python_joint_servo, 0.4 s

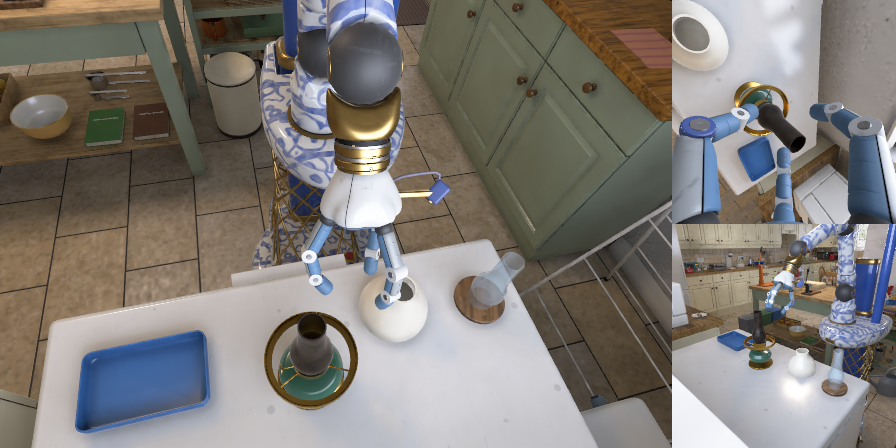R joints 4 6 1 110 0 33 30, 567 -24 281, 52 -2 -86, 71 -54 45, 66, tips 0 -41 146, 36 20 147, -36 20 147. Torso joints 560. Base. Camera 767 -110 729, -54 13 -83, 15 99 6
arm.servo_j([0.061, 0.100, 0.012, 1.914, 0.008, 0.583, 0.519])
arm.gripper.move(0.066)
arm.move_thumb(0.000, -0.041, 0.146)
arm.move_index(0.036, 0.020, 0.147)
arm.move_middle(-0.036, 0.020, 0.147)
torso.move(0.560)
base.move(0.000, 0.000, 0.000)

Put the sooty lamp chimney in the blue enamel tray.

arm.servo_j([0.107, 0.096, -0.038, 1.938, 0.005, 0.364, 0.529])
arm.move_thumb(0.000, -0.040, 0.146)
arm.move_index(0.035, 0.020, 0.147)
arm.move_middle(-0.035, 0.020, 0.146)
